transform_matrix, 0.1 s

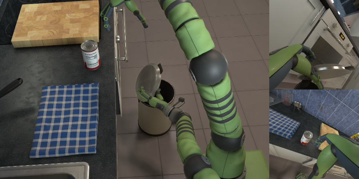R 414 -536 952, -10 5 -99, 98 -17 -11, 118, tips 16 -27 141, 23 111 144, 6 110 144. L 303 -681 422, 19 -96 -22, -93 -11 -35, 84, tips 15 10 143, 23 -89 144, 6 -89 144. Camera 427 351 1624, -2 -65 -76, -100 7 -2
right matrix: 0.170 0.980 -0.104 0.414 0.985 -0.166 0.045 -0.536 0.027 -0.110 -0.994 0.952; gripper: 0.118; thumb: 0.016 -0.027 0.141; index: 0.023 0.111 0.144; middle: 0.006 0.110 0.144
left matrix: -0.312 -0.930 0.192 0.303 -0.269 -0.107 -0.957 -0.681 0.911 -0.350 -0.217 0.422; gripper: 0.084; thumb: 0.015 0.010 0.143; index: 0.023 -0.089 0.144; middle: 0.006 -0.089 0.144

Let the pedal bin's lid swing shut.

right index: 0.023 0.110 0.144; middle: 0.006 0.111 0.144
left matrix: -0.312 -0.931 0.192 0.304 -0.269 -0.107 -0.957 -0.681 0.911 -0.350 -0.217 0.422; gripper: 0.083; thumb: 0.015 0.009 0.143
